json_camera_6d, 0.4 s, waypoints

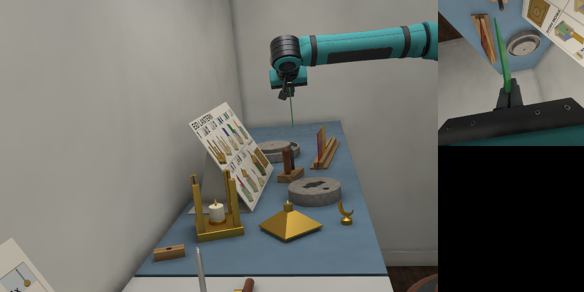R 233 -175 1410, 20 38 90, -98 9 18, 2. Camera 445, -13 -97 -21
{"arm": {"position": [0.233, -0.175, 1.410], "rotation": [0.010, 0.920, -0.391, -0.979, 0.088, 0.182], "gripper": 0.002}}

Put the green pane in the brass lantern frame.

{"arm": {"position": [0.142, -0.130, 1.272], "rotation": [0.073, 0.914, -0.399, -0.991, 0.113, 0.076], "gripper": 0.000}}
